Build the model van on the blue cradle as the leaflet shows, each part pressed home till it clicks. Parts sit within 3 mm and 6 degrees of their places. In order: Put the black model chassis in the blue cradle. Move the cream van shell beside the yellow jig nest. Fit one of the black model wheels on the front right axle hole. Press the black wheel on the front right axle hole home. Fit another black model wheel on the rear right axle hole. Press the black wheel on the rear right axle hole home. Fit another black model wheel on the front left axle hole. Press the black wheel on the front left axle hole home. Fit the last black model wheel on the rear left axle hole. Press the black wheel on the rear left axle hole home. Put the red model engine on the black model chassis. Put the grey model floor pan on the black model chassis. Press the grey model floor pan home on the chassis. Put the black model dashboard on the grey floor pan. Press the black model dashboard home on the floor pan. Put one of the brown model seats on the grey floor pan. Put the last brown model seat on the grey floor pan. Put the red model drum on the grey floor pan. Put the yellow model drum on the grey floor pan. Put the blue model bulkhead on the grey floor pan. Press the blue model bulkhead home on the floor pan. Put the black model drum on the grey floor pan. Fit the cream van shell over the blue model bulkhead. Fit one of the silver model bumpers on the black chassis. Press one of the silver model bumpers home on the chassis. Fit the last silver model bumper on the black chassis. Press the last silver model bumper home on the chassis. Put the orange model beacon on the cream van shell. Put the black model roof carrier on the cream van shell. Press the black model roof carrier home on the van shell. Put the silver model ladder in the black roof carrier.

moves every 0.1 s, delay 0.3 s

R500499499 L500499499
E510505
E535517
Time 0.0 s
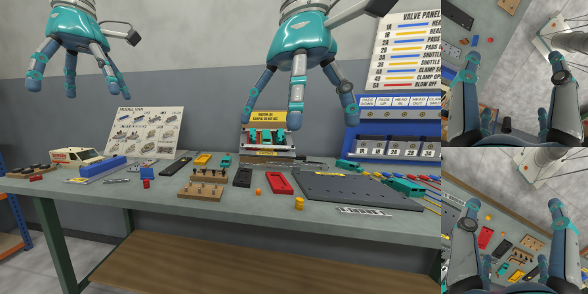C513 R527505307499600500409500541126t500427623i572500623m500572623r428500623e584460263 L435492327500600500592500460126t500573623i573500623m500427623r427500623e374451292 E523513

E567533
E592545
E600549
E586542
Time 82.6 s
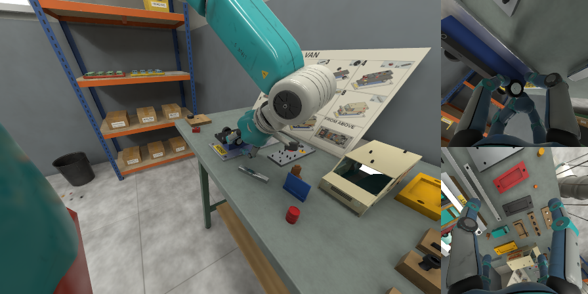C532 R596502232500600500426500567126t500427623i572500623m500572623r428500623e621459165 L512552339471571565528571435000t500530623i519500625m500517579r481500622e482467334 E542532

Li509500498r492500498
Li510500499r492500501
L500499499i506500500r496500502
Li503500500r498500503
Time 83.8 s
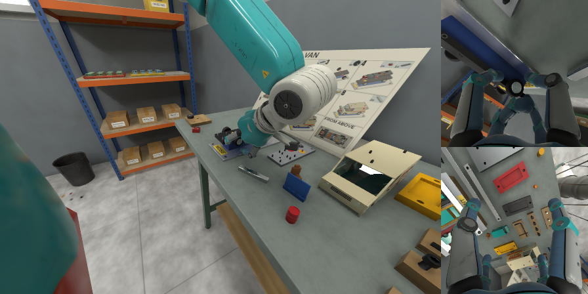C532 R596502232500600500426500567126t500427623i572500623m500572623r428500623e621459165 L512552339471570565528571435000t500530623i531500623m500517579r471500625e482467334 E542532

L502499494r496500497
L502499491r499500499
L499498491r501500501
L491498491r502500502
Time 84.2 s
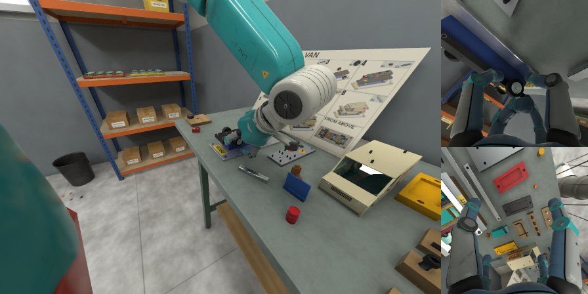C532 R596502232500600500426500567126t500427623i572500623m500572623r428500623e621459165 L513552338471570565528571435000t500530623i531500623m500517579r469500622e483467333 E542532

L485499490
L485499492
L488499495
L492499501
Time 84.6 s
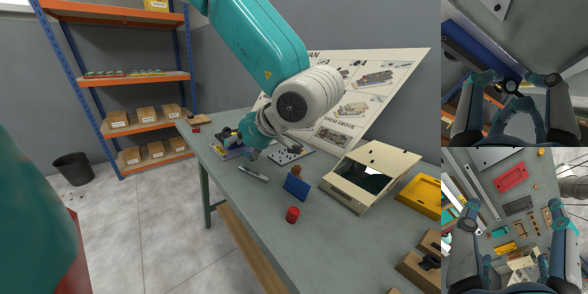C532 R596502232500600500426500567126t500427623i572500623m500572623r428500623e621459165 L511552335471570565528571435000t500530623i531500623m500517579r469500623e482467334 E542532

L495499505
L495499508
L494499510
L493499512
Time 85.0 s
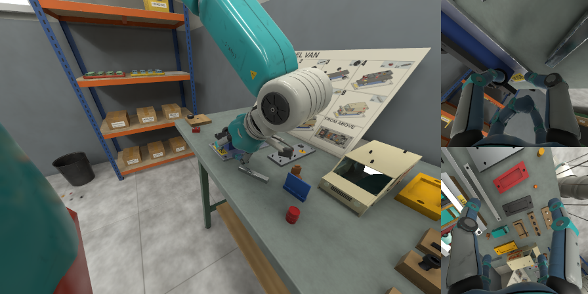C532 R596502232500600500426500567126t500427623i572500623m500572623r428500623e621459165 L507552333471571565528571435000t500530623i531500623m500517579r470500623e480467335 E542532

L492499513i501500502
L492499512i502500503
L493499511i501500503
L497499505i500500503
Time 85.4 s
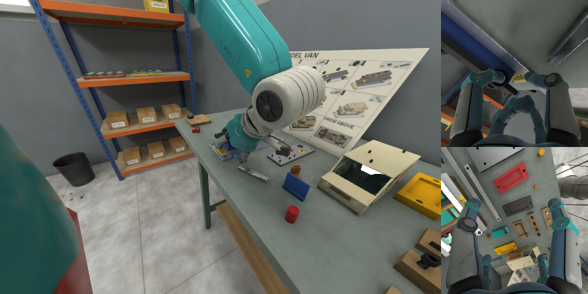C532 R596502232500600500426500567126t500427623i572500623m500572623r428500623e621459166 L506552335473572564526570433000t500530623i531500622m500517579r470500623e479466336 E542532

L500499498
L502499495i500500503
L503499494i501500501
L502499495i500500499
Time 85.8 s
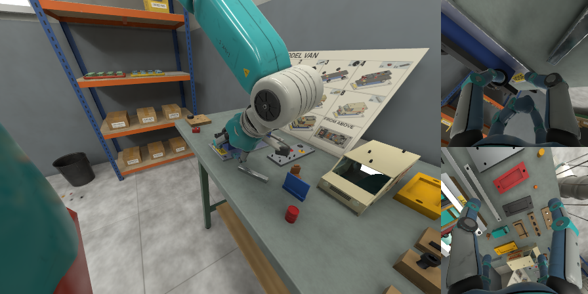C532 R596502232500600500426500567126t500427623i572500623m500572623r428500623e621459165 L506552334473571565526570434000t500530623i531500624m500517579r470500623e480466335 E542532

Li500500498
hold
hold
L501488498499499497500
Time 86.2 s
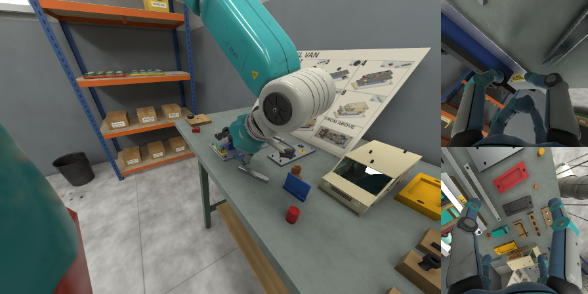C532 R596502232500600500426500567126t500427623i572500623m500572623r428500623e621459165 L507552332471570565528571435000t500530623i531500625m500517579r470500623e482467334 E542532

L501476497499498494500
L499465502498497490500
L497460511497495486500
L494465528494492480500
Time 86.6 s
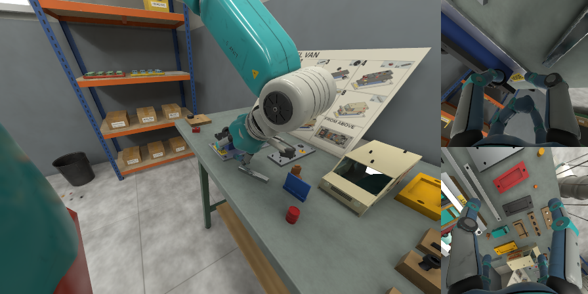C532 R596502232500600500426500567126t500427623i572500623m500572623r428500623e621459165 L508549332472572564530570435000t500530623i532500624m500517579r470500623e479464335 E542532

L490475544492490475500
L483486553490488472500e417488511
L476495555489487470500
L471498553487486470500
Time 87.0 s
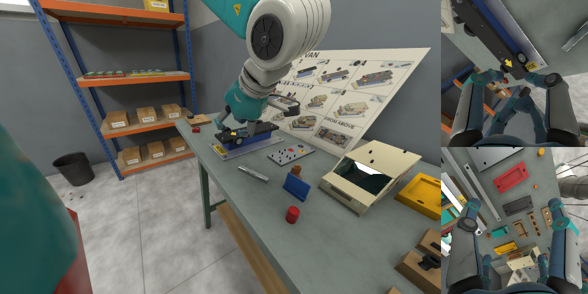C532 R596502232500600500426500567126t500427623i572500623m500572623r428500623e621459165 L506535340486581556552555435000t500530623i532500624m500517579r470500623e456452342 E542532

L467499550485485471500
L465499548483485471500
L466499545482486472500
L468499542482487475500
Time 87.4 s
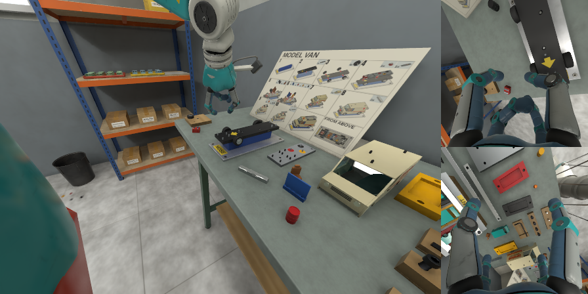C532 R596502232500600500426500567126t500427623i572500623m500572623r428500623e621459165 L497533363514591540581513442000t500530623i532500624m500517579r470500623e421453340 E542532

L470499540483488478500e476515491
L471502539483489480500e485524497
L469506540482490481500e493530501
L470510538483491482500e502533505
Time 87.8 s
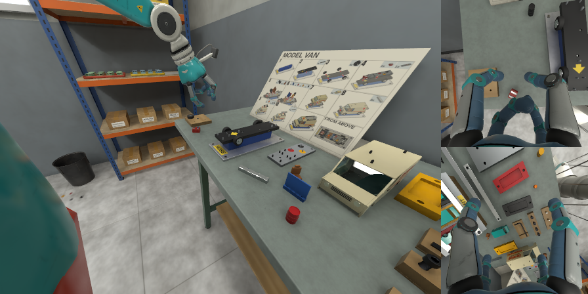C532 R596502232500600500426500567126t500427623i572500623m500572623r428500623e621459165 L483533382542588521587467464000t500530623i532500624m500517579r470500623e404457334 E542532

L474516533485492485500e510536509
L481520525488494489500
L486524517491496492500
L491523510494497494500
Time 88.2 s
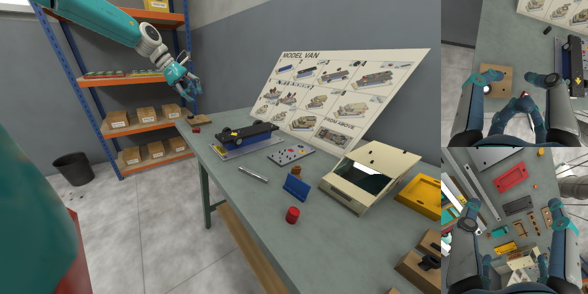C532 R596502232500600500426500567126t500427623i572500623m500572623r428500623e621459165 L471537399562578508578439489000t500530623i532500624m500517579r470500623e405471336 E542532

L496521504
L499515500499499499500
L500506499
L499500500500500500500
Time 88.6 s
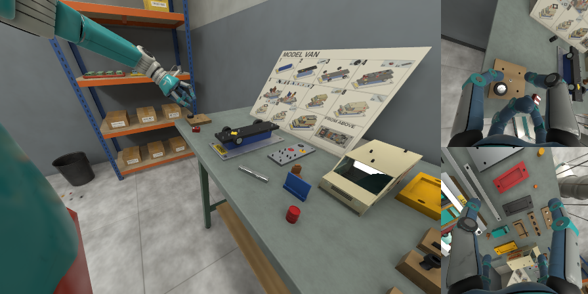C532 R596501232500600500426500567126t500427623i572500623m500572623r428500623e621459165 L466546405570571502571429502000t500530623i532500624m500517579r470500623e412483339 E542532

hold
hold
L499503499
L497508499
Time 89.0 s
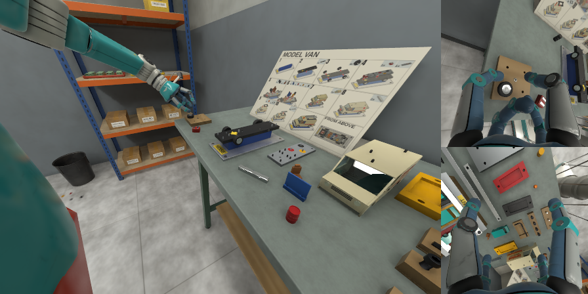C532 R596501232500600500426500567126t500427623i572500623m500572623r428500623e621459165 L466549406571571502571429502000t500530623i532500624m500517579r470500623e413485339 E542532

L498511500
L499511500
L500510499
L499508499
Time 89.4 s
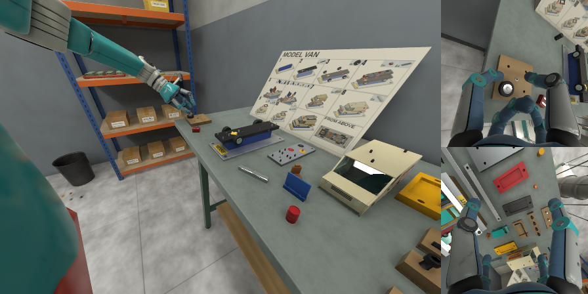C532 R596501232500600500426500567126t500427623i572500623m500572623r428500623e621459165 L465552406571571502571429502000t500530623i532500624m500517579r470500623e414487339 E542532

L499506500
L500504500
hold
hold
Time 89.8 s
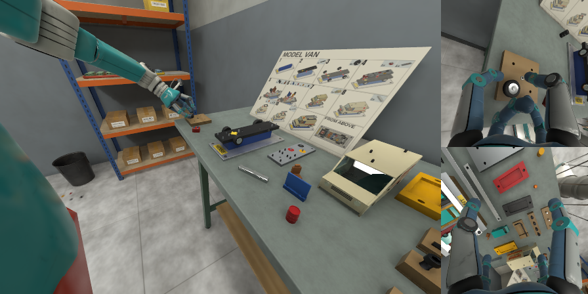C532 R596501232500600500426500567126t500427623i572500623m500572623r428500623e621459165 L465557406571571502571429502000t500530623i532500624m500517579r470500623e416490339 E542532

hold
Li491500502r509500502
Li487500499r514500498
Li483500496r516500496
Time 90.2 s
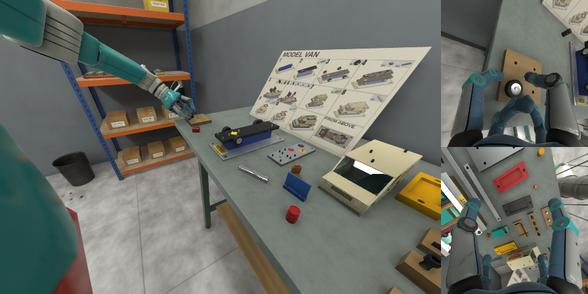C532 R596501232500600500426500567126t500427623i572500623m500572623r428500623e621459165 L465557406571571502571429502000t500530623i532500624m500517579r470500623e416491339 E542532

Li482500493r518500492
Li483500492r516500492
Li482500491r517500491
Lr517500491
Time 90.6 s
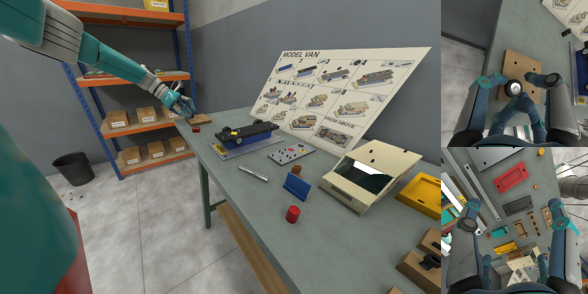C532 R596501232500600500426500567126t500427623i572500623m500572623r428500623e621459165 L465557406571571502571429502000t500530623i520500623m500517579r481500622e416491339 E542532

hold
hold
L500485499
L501471498502500501500
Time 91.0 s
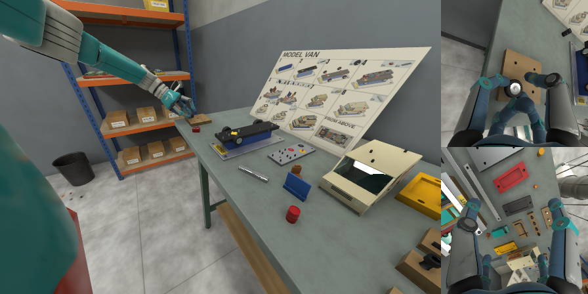C532 R596501232500600500426500567126t500427623i572500623m500572623r428500623e621459165 L465557406571571502571429502000t500530623i519500623m500517579r482500622e416491339 E542532

L505460495506501503500
L512457489510502506500
L524460481513503509500
L534468474515504510500
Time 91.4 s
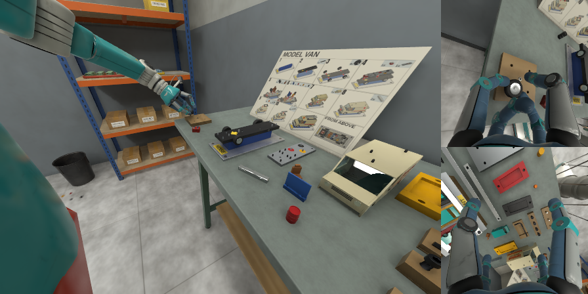C532 R596501232500600500426500567126t500427623i572500623m500572623r428500623e621459165 L466550405570572504572430500000t500530623i520500623m500517579r482500622e410482338 E542532

L536478471516504510500e495467495
L533488473515504510500e504472499
L532493475514504509500e513475503
L531495476513503510500e518477505
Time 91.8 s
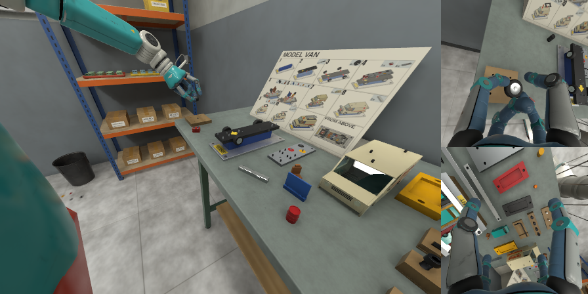C532 R596501232500600500426500567126t500427623i572500623m500572623r428500623e621459165 L477535397560578516580442484000t500530623i520500623m500517579r482500622e403465335 E542532

L530496477513503511500e520482506
L528498478514504511500e523490508
L527499478514504511500
L535499474516504513500
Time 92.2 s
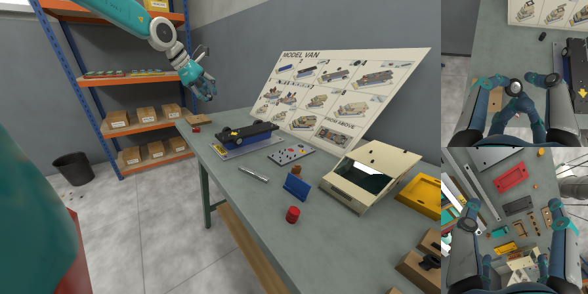C532 R596502232500600500426500567126t500427623i572500623m500572623r428500623e621459165 L491533386550581530586459468000t500530623i519500622m500517579r482500621e410455337 E542532

L546499466520505518500
L553498461523505521500e575503514
L555498459523506522500
L552502460520505522500e595503495
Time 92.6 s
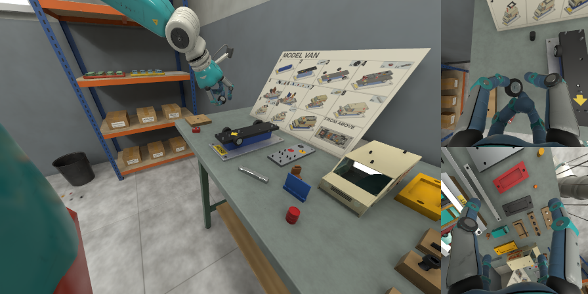C532 R596502232500600500426500567126t500427623i572500623m500572623r428500623e622459165 L505533375537581545588485456000t500530623i519500622m500517579r482500621e426456342 E542532

L548507462518504520500e593508484
L542514466515503517500e581515477
L535522471512502515500
L525527480509502512500
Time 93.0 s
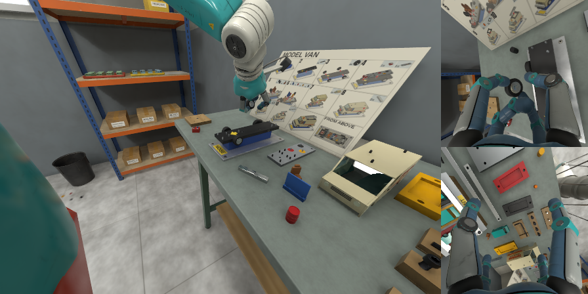C532 R596502232500600500426500567126t500427623i572500623m500572623r428500623e621459165 L527534359517571568582528450000t500530623i519500622m500517579r482500621e465457340 E542532

L513530488506502509500
L504527495504501506500
L499520501502501503500
L498511503501501501500
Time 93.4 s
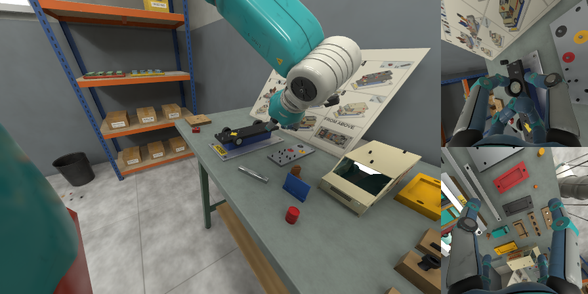C532 R596502232500600500426500567126t500427623i572500623m500572623r428500623e621459165 L541544349506561579572552454000t500530623i519500622m500517579r482500621e487468330 E542532

hold
L499499500500500500500
hold
hold
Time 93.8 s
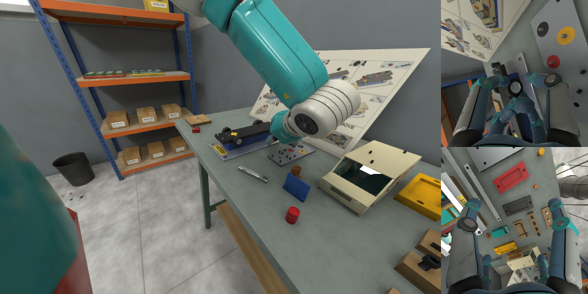C532 R596502232500600500426500567126t500427623i572500623m500572623r428500623e621459165 L541552349504559581569557455000t500530623i519500622m500517579r482500621e489473329 E542532

L499499499500501500500
L498499499501502500500
L498499500501503501500
L498498501501504501500
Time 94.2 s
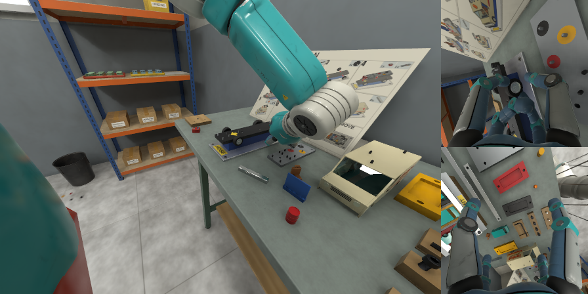C532 R596502232500600500426500567126t500427623i572500623m500572623r428500623e621459165 L541552349504559581569557455000t500530623i519500622m500517579r482500621e489473329 E542532

L498498501501503500500
L497499501
L497499502
L497499504
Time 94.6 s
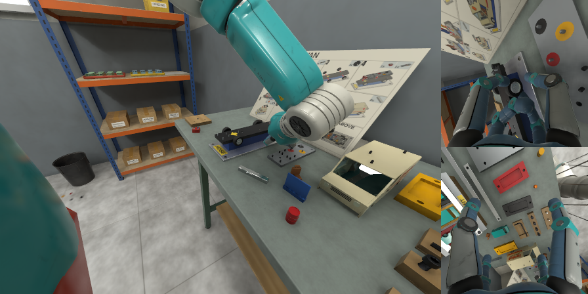C532 R596502232500600500426500567126t500427623i572500623m500572623r428500623e621459165 L540552349507558581566558453000t500530623i519500622m500517579r482500621e488472330 E542532

L497499504
L497499504
L498498503
L498498503
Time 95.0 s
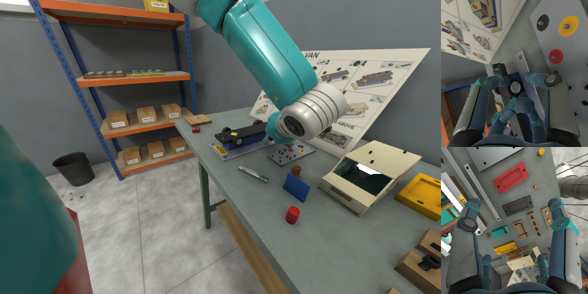C532 R596502232500600500426500567126t500427623i572500623m500572623r428500623e621459165 L539552351508558581566558453000t500530623i519500622m500517579r482500621e487472330 E542532

L498498502
hold
L499499500
hold
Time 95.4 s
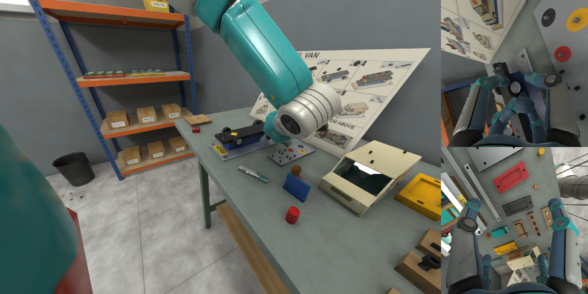C532 R596502232500600500426500567126t500427623i572500623m500572623r428500623e621459165 L538552353508558581566558453000t500530623i519500622m500517579r482500621e486472331 E542532

hold
hold
Li503500499r497500499
Li509500498r492500498
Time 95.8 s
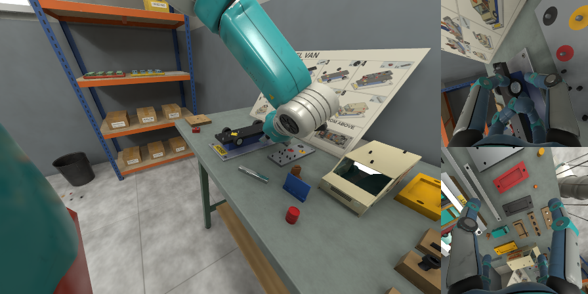C532 R596502232500600500426500567126t500427623i572500623m500572623r428500623e621459165 L538552353508558581566558453000t500530623i519500622m500517579r483500621e486472331 E542532

Lr492500498
Li510500499r491500499
Li508500501r492500502
Li504500502r496500503
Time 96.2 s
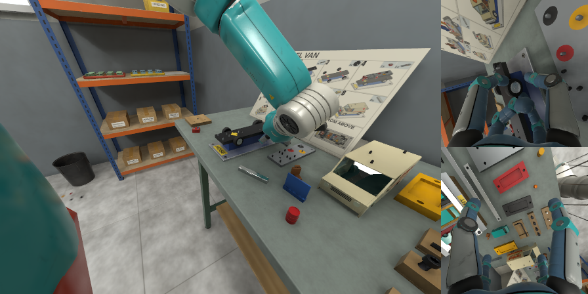C532 R596502232500600500426500567126t500427623i572500623m500572623r428500623e621459165 L538552353507558581566558453000t500530623i524500621m500517579r479500620e486472331 E542532

Li501500502r499500503
hold
hold
hold
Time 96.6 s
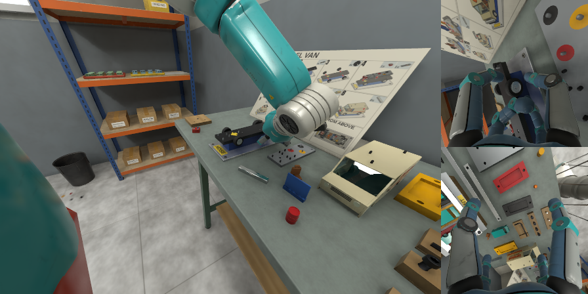C532 R596502232500600500426500567126t500427623i572500623m500572623r428500623e621459165 L538552353507558581566558453000t500530623i532500622m500517579r470500622e486472331 E542532

L502498495
L505498490
L506497490
L507496494
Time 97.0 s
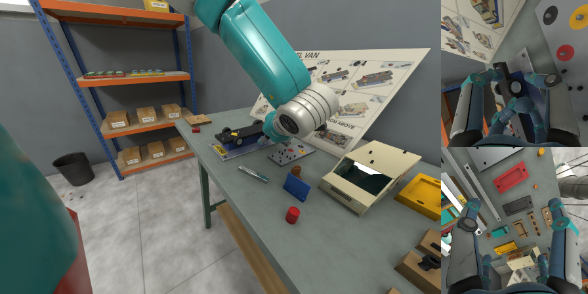C532 R596502232500600500426500567126t500427623i572500623m500572623r428500623e621459165 L538552353507558581566558453000t500530623i532500623m500517579r471500623e487472331 E542532

L510493500
L512490504
L510489506
L507492506
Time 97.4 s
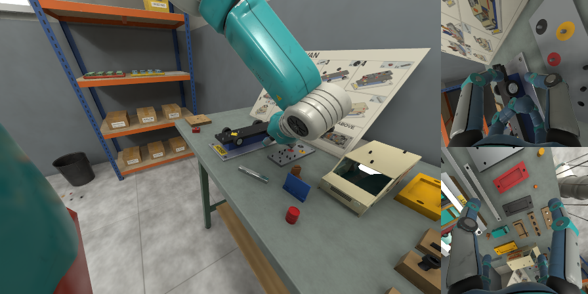C532 R596502232500600500426500567126t500427623i572500623m500572623r428500623e621459165 L542552349508558581566558453000t500530623i531500623m500517579r471500623e489472329 E542532

L502495506
L497497506
L495498508
L494498508r500500501
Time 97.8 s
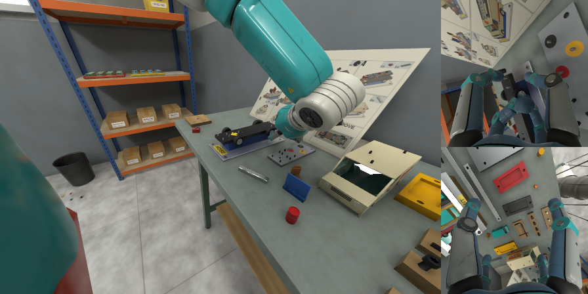C532 R596502232500600500426500567126t500427623i572500623m500572623r428500623e621459165 L546548352507558581566558453000t500530623i531500623m500517579r471500623e490471329 E542532

L493498511r500500502
L493498512r499500503
L493498512r499500503
L494498511r498500503
